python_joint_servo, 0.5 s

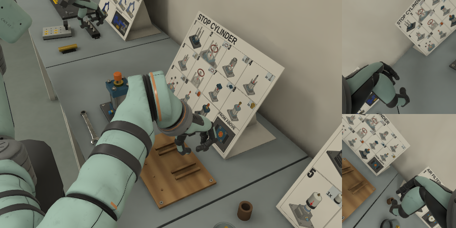R joints 106 111 -65 127 117 -85 70, 474 -330 215, 0 0 -100, 100 0 0, 16, tips 15 26 96, 14 65 108, 4 44 89. L joints 100 112 -59 128 117 -87 74, 469 333 217, 0 0 -100, -100 -5 0, 13, tips 14 -21 91, 14 -57 91, 5 -36 62. Torso joints 125. Camera 221 -711 687, 36 68 -64, 88 -47 0
right.servo_j([1.842, 1.941, -1.130, 2.213, 2.035, -1.480, 1.226])
right.gripper.move(0.016)
right.move_thumb(0.015, 0.026, 0.096)
right.move_index(0.014, 0.065, 0.108)
right.move_middle(0.004, 0.044, 0.089)
left.servo_j([1.752, 1.955, -1.022, 2.228, 2.046, -1.514, 1.294])
left.gripper.move(0.013)
left.move_thumb(0.014, -0.021, 0.091)
left.move_index(0.014, -0.057, 0.091)
left.move_middle(0.005, -0.036, 0.062)
torso.move(0.125)

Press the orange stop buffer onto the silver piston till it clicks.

right.gripper.move(0.081)
right.move_thumb(0.013, -0.011, 0.104)
right.move_index(0.018, 0.089, 0.104)
right.move_middle(0.003, 0.089, 0.106)
left.move_index(0.015, -0.057, 0.091)
